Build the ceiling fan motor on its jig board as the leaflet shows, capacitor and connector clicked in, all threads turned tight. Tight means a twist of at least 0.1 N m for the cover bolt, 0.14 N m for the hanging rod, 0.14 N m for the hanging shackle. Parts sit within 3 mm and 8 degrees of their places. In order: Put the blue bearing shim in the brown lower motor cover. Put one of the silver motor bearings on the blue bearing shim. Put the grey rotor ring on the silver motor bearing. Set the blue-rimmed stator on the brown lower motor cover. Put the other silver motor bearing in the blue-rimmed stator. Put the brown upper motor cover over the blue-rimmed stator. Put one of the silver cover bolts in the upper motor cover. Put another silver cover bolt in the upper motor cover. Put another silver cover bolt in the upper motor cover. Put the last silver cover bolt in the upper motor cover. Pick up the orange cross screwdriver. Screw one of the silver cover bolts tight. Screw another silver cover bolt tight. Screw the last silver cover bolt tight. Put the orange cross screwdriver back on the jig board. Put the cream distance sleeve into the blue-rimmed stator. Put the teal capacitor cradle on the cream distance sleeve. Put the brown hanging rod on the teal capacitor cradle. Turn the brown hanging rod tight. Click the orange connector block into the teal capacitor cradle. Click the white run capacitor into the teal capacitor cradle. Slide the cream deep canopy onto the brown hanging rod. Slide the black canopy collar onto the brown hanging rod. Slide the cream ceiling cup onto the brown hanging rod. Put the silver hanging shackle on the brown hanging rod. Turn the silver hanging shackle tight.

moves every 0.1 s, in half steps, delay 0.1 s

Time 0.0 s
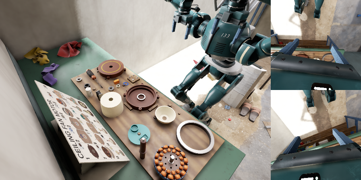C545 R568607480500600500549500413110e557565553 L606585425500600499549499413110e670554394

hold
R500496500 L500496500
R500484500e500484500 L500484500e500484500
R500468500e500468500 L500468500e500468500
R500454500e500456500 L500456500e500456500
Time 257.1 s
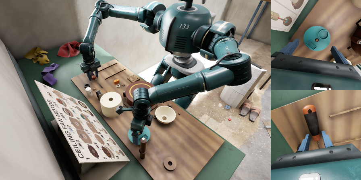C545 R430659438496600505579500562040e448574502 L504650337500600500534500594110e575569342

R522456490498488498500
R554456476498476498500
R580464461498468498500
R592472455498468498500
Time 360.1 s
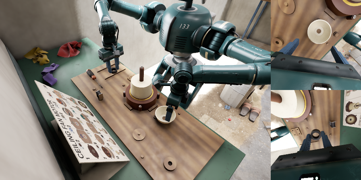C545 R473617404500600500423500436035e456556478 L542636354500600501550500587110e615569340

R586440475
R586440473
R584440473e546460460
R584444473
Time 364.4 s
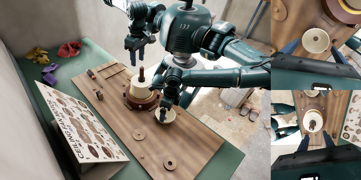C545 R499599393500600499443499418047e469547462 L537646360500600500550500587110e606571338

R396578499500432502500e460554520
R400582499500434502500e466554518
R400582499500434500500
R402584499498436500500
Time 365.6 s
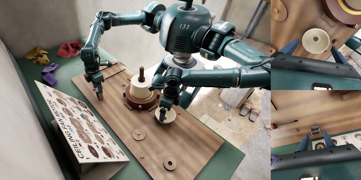C545 R448643393500600500564500423047e454579468 L537646360500600500550500587110e606571338

hold
hold
L500504500500500498500
L498508500
L498512500500498498500
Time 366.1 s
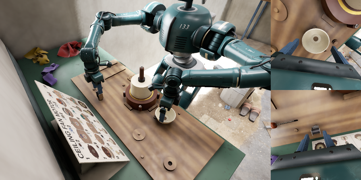C545 R448643393500600500564500423047e454579468 L536647360500600500550500587110e606571338

L500516500
L500516500
L500514500
L500510498
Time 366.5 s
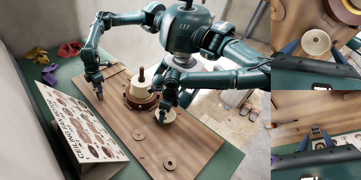C545 R448643393500600500564500423047e454579468 L536650360501600500549499587110e604572338

L500512500
L500514500
L502514500
L500508500
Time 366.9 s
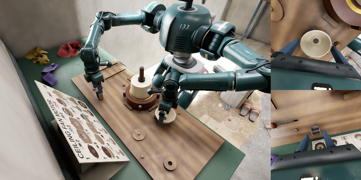C545 R448643393500600500564500423047e454579468 L536652360501600500549499587110e604573338

L500504500
hold
L500500500500500500485
hold
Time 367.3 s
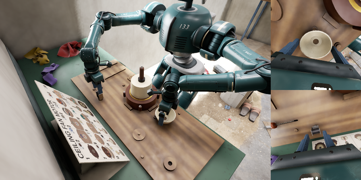C545 R448643393500600500564500423047e454579468 L536653360501600500549499587110e604573338

hold
hold
hold
hold
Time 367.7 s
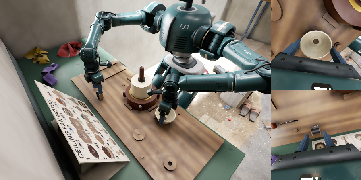C545 R448643393500600500564500423047e454579468 L536653360501600500549499587098e604573338

L500474500
L498446502
L492420510
L484406520e492456510
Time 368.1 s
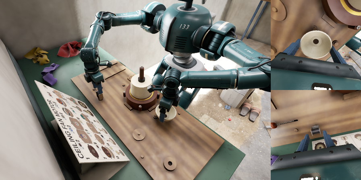C545 R448643393500600500564500423047e454579468 L536646360501600500549500587097e605572338

L474400530e480448512
L468402536
L464404540
L464406542502502500500
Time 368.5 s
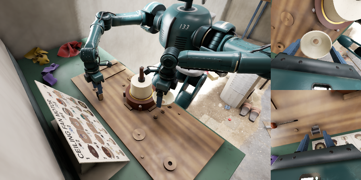C545 R448643393500600500564500423047e454579468 L531626367501600500549500587097e602562340

L462408544
L460410546e456448526
L458412548e454446530
L458412550500500502500
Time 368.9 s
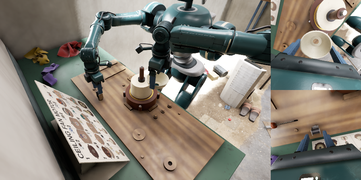C545 R448643393500600500564500423047e454579468 L523607376501600500550499587097e593552344

L456416554
L452422556
L448444562
L450474560
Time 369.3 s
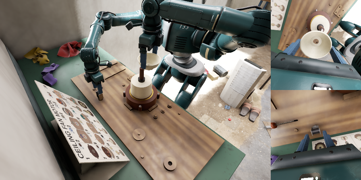C545 R448643393500600500564500423047e454579468 L513590388501600500550500587097e582543352

L466512538e462492522
L484538516e484504504
L498534502
hold
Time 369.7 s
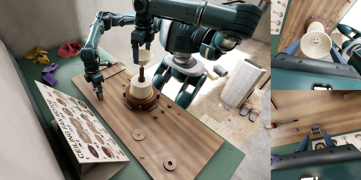C545 R448643393500600500564500423047e454579468 L508593395501600500550500587097e573540357

hold
hold
L498508498
L498514498500500498500
L498518498
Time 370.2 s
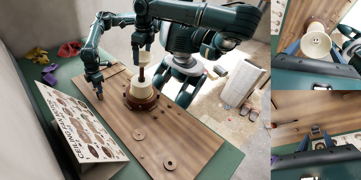C545 R448643393500600500564500423047e454579468 L508594395500600500550500587097e573541357

L500516500
L500516500
L500516500
L500528500
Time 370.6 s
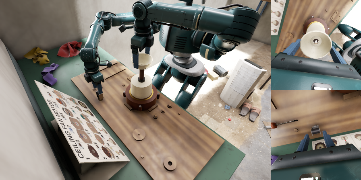C545 R448643393500600500564500423047e454579468 L507597394501600500550499587097e572542356

L500542500
L500550500
L500550500
L500550500
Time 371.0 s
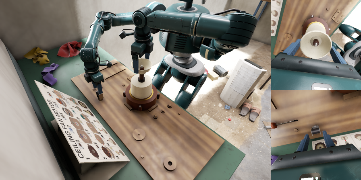C545 R448643393500600500564500423047e454579468 L507605394501600500550499587097e571545355

L500548498
L500532500
L500516500
L500506500
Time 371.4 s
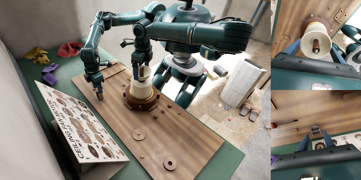C545 R448643393500600500564500423047e454579468 L507614394501600500550499587097e570549353

hold
hold
L500500500500500500512
hold
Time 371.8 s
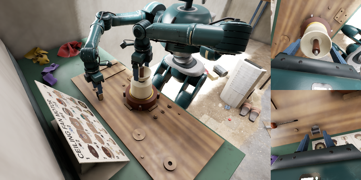C545 R448643393500600500564500423047e454579468 L507615394501600500550499587097e569549353

hold
hold
R500510500500498500500
R500530498500496502500
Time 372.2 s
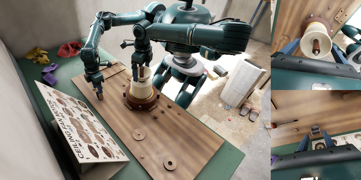C545 R448643393500600500564500423047e454579468 L507615394501600500550499587109e569549353

R500546498
R500550500
R500548500
R500548500
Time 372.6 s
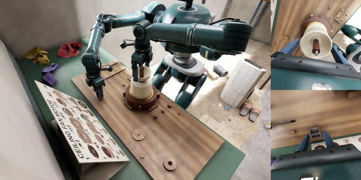C545 R448651393499600500565500424047e454583467 L507615394501600500550499587109e569549353

R500540500
R500528500
R500514500
R500506500
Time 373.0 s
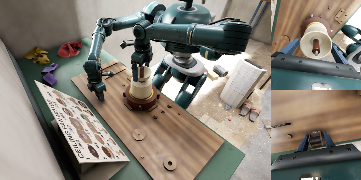C545 R448659393499600500566500424047e455587466 L507615394501600500550499587109e569549353

hold
R500500500500500500475
hold
hold
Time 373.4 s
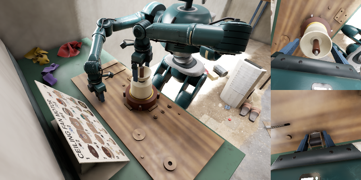C545 R448660393499600500566500424045e455587466 L507615394501600500550499587109e569549353

hold
hold
hold
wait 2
R504474500 L502478496e508486504
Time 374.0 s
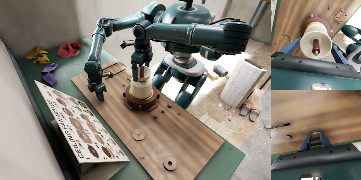C545 R448660393499600500566500424033e455587466 L507615394501600500550499587109e569549353

R510446500 L506454486
R528420500 L522440462
R548412500e502444502 L536442438
R560406500e504442502 L543444420
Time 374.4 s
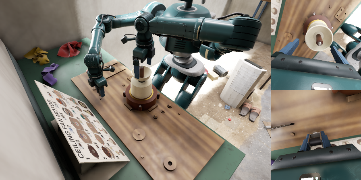C545 R452648393499600499565500424033e454582467 L510606389501600500550499587109e574547352

R566408502e506450500 L545446418
R568412501e510452496 L545450418
R572414499502500498500 L547454416
R574414499 L547456412
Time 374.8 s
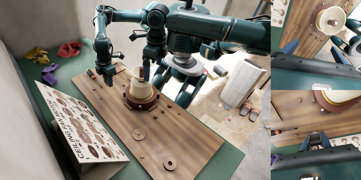C545 R466629393499600500565500424033e456571468 L519595372501600500550499587109e589547348

R576416499 L545462416e552506492
R574418501 L537476432
R576418501 L530488448
R580420499 L516496472
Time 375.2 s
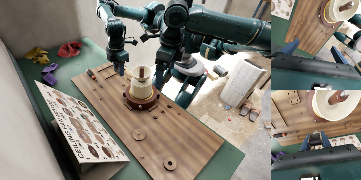C545 R481611393499600500565500424033e460561465 L528588356501600501550499587109e600549346

R582422499
R584428499 L500500500
R582440501500502498500
R562474500
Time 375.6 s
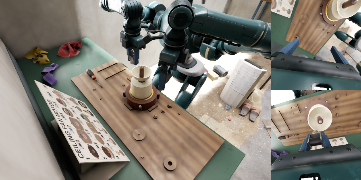C545 R499596393499600500565500424033e466552461 L529588354501600500550499587109e602550345

R538508500
R516518500 L498500500
hold
hold
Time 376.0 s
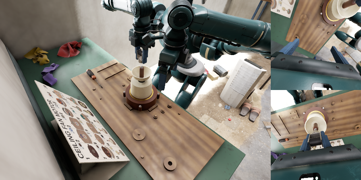C545 R506596393500600500564500424033e470550458 L529588354501600500550499587109e602550345

hold
R500502500
R502506502
R504510504e502494502
R504510502e500496502
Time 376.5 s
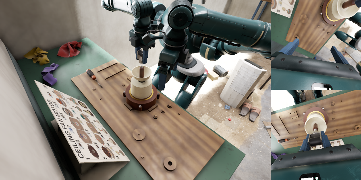C545 R506597393500600500565500424033e469551458 L529588354501600500550499587109e602550345

R502510502
R502512500
R500512500
R500512500
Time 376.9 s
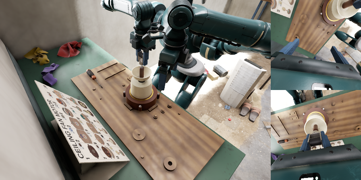C545 R507599393500600500565500424033e469551458 L529588354501600500550499587109e602550345

R500512500
R498512500
R498510500
R500512500
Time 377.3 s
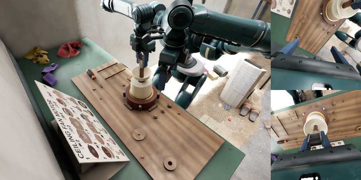C545 R507601393500600500565500424033e469552458 L529588354501600500550499587109e602550345

R502512500
R500510500
R500506500
R500500500500500500500
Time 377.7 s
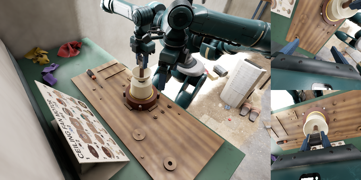C545 R507603393500600500564500424034e468553458 L529588354501600500550499587109e602550345

hold
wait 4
R502500500500546500500
R502500500500590500500
R502500500500612500500
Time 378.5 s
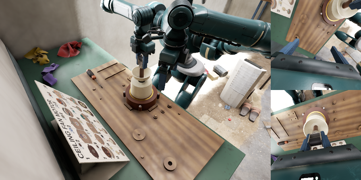C545 R507603393500600500555500417033e469552458 L529588354501600500550499587109e602550345

R500500500500612498500e512472508
R500500500500614498500
R502500500500612498500
R502500500500614500500
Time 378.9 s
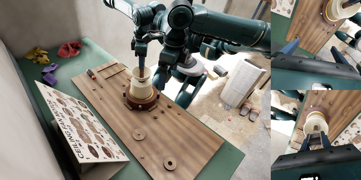C545 R506603393500600500478500402033e471546460 L529588354501600500550499587109e602550345

R502500498500614500500e520468508
R500500498500616498500
R500500500500616498500
R502500500500614498500
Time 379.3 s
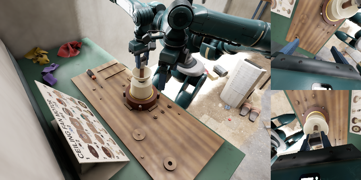C545 R507603393499600501414500450033e475540461 L529588354501600500550499587109e602550345

R502500500500612498500e530466508
R502500500500614498500
R502500500500614498500
R502500498500614498500
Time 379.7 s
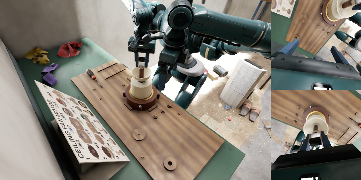C545 R506603394500600500404500529033e481534463 L529588354501600500550499587109e602550345

R502500498500614498500
R502500498500614498500
R502500500500614498500e544470504
R502500500500612498500
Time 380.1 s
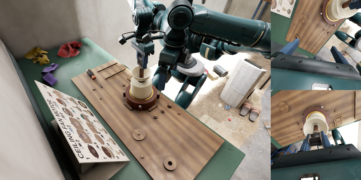C545 R507603393500600500457500590033e488528463 L529588354501600500550499587109e602550345

R502500498500614498500
R500500498500616498500e530484500
R500500498500606498500e514492500
R500498500500568498500e498498502
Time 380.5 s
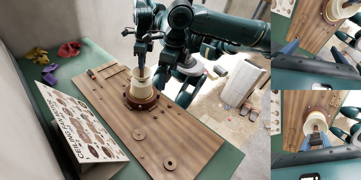C545 R507603393500600500537500593033e497523464 L529588354501600500550499587109e602550345

R502496500
Re488504502
hold
hold
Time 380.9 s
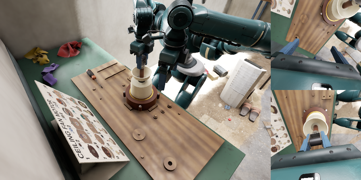C545 R507603393500600500562500578033e497522464 L529588353501600500550499587109e602550345

R500498500500500498514
R500500500500494498500
R500502500500456500500
R500504500500416500500
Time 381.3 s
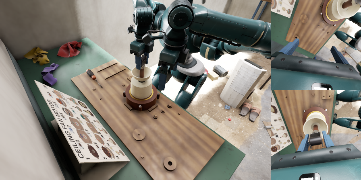C545 R507603393500600500561500579048e496523464 L529588354501600500550499587109e602550345

R500502500500396500500
R498500502500392500500
R498500502500392500500
R500500500500390500500
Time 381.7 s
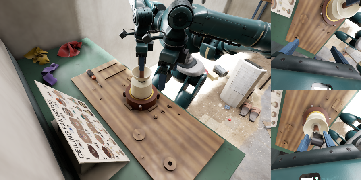C545 R507603393500600500499500600047e488528463 L529588354501600500550499587109e602550345

R500500500498392500500
R500500500498392500500e472526498
R500502500500392500500
R500500500500392500500
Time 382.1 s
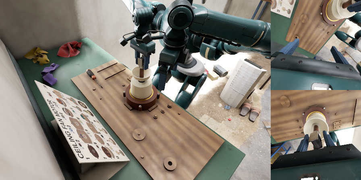C545 R507603393500600500428500570047e480534462 L529588354501600500550499587109e602550345

R500500500498392500500
R500500500498392500500
R500500500500392500500e482526494
R498500500500392500500
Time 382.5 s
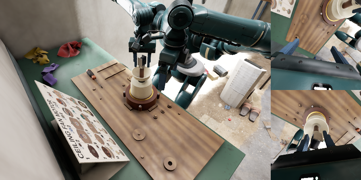C545 R507603393500600500400500499047e474541461 L529588354501600500550499587109e602550345

R500500500500392500500
R500502500500398500500
R500502500498434500500
R500500500
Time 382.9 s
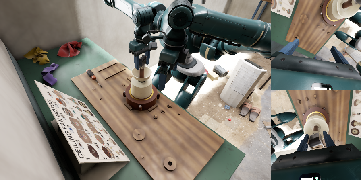C545 R507603393500600500429500430047e471547459 L529588354501600500550499587109e602550345

hold
R500500500500500500481
R500500500
hold
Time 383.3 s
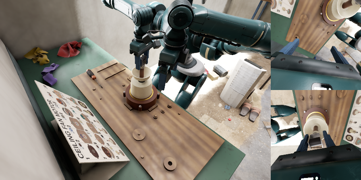C545 R507603393500600499438500422046e470548460 L529588354501600500550499587109e602550345

hold
hold
hold
R500500500500508500500
R500500500502544500500e510482502
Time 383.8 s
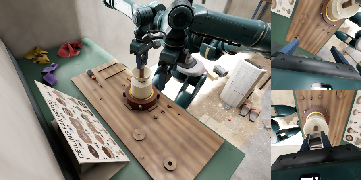C545 R507604393500600500438500422034e470548460 L529588354501600500550499587109e602550345

R500500500502584500500
R500500500502606500500
R502500500500608500500
R502500500500610500500
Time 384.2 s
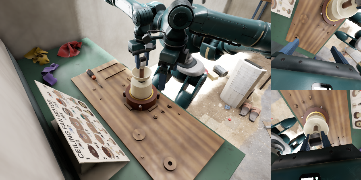C545 R507604393500600500408500461034e473543460 L529588354501600500550499587109e602550345

R502500500502608500500e526468506
R500500500502610498500
R500500500500608498500
R502500500500610500500
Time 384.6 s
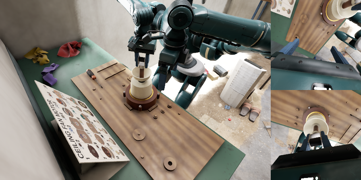C545 R507604393500600500407500538034e477537462 L529588354501600500550499587109e602550345

R502500500500608500500
R500500500500608498500e534470506
R500500500500610498500
R502500498500608498500
